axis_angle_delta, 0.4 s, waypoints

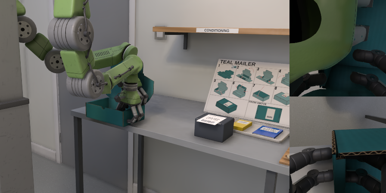R 417 -128 811, 2 7 -100, 2 100 7, 6, tips 17 -12 127, 18 10 126, -18 10 125, -18 -12 127. L 482 -108 860, 1 -16 -99, 2 99 -16, 34, tips 18 27 131, 18 -24 126, -18 -23 126, -18 26 131. Base. Camera -557 -908 1211, 79 57 -22, 58 -81 2

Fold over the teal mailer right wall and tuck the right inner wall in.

right position: 0.0 0.0 -0.3; rotation: 0.41 0.86 0.29 0.3; gripper: 0.0; thumb: 0.1 1.0 -0.7; index: 0.0 -1.1 -0.6; middle: 0.0 -1.4 -0.8; ring: 0.0 1.8 -1.3
left position: -0.1 0.5 -1.6; rotation: 0.93 0.33 0.18 1.5; gripper: 4.1; index: 0.0 -0.7 0.8; middle: 0.0 -0.8 0.8; ring: 0.0 0.0 0.0
base: 0.0 0.0 0.0
